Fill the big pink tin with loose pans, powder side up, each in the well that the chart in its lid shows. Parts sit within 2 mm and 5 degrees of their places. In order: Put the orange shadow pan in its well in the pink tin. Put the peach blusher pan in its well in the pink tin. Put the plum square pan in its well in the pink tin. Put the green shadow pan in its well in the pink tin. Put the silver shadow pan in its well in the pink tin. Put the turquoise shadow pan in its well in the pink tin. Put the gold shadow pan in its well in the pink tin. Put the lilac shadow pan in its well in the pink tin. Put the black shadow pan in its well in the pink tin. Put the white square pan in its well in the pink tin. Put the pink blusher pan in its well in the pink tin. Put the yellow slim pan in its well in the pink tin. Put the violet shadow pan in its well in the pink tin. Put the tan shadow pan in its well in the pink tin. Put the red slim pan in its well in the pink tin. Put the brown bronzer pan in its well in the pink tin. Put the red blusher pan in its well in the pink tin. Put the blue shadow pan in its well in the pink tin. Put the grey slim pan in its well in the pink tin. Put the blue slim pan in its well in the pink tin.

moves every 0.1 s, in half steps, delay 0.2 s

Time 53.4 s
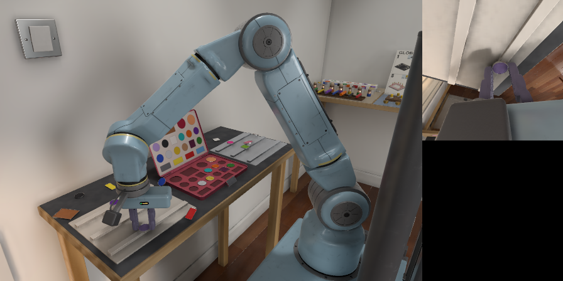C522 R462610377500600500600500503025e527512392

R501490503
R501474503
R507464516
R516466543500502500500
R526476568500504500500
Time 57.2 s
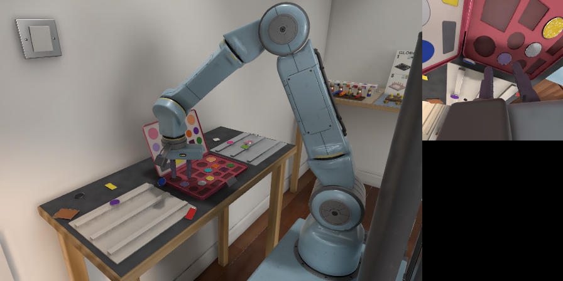C522 R473604426497600506600503503031e539508406

R387506476515458502500
R391502474508458495500
R391498474499456490500
R396496475493458489500
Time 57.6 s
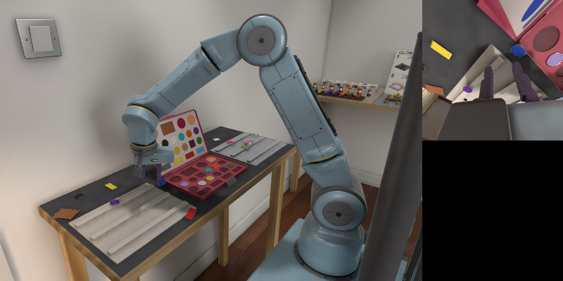C522 R450605421490598516594504534031e524516406

R400496475490462489500
R409496476490466489500
R416496480489468491500
R426498482490470494500
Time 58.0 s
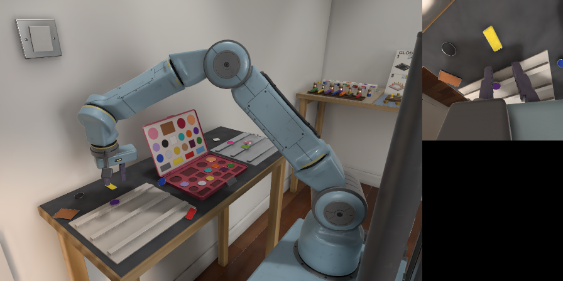C522 R428604416495599509580499560031e506531408

R434498485492474495500
R449510487493480496500
R465524492497486498500
R485520498
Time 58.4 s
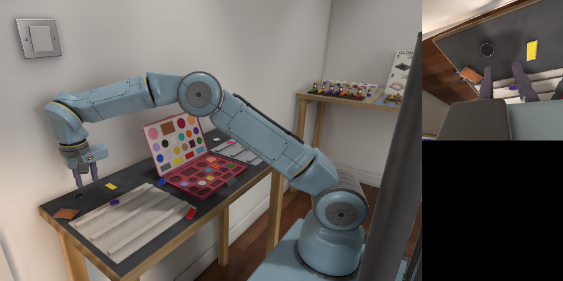C522 R413603412499600502566499576031e493547407

hold
hold
hold
R498512503498500499500
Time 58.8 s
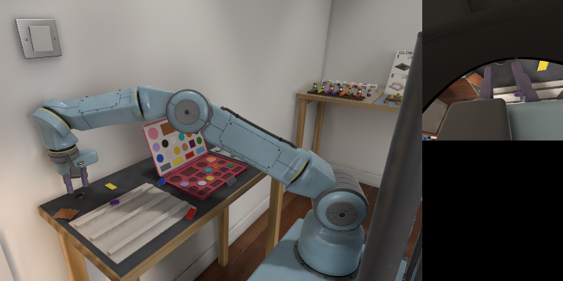C522 R410607411500600501562500578031e491550407

R497522505
R497526505
R499518502
R499514502
